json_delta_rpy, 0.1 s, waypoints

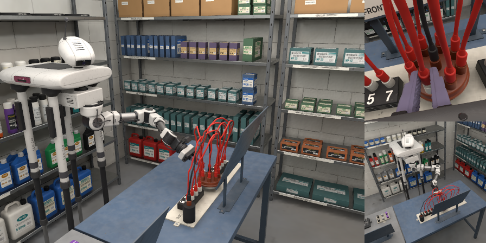R 884 98 118, 86 0 -50, 0 -100 -1, 15. Base. Camera 1473 -1233 835, -44 84 -31, 89 46 -1

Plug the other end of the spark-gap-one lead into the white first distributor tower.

{"arm": {"position": {"x": 1.7, "y": -0.3, "z": -2.7}, "rotation": {"roll": -0.1, "pitch": 0.0, "yaw": 0.0}, "grip": 0.00}, "base": {"forward": 0.3, "left": 0.5, "turn_left": 0.0}}
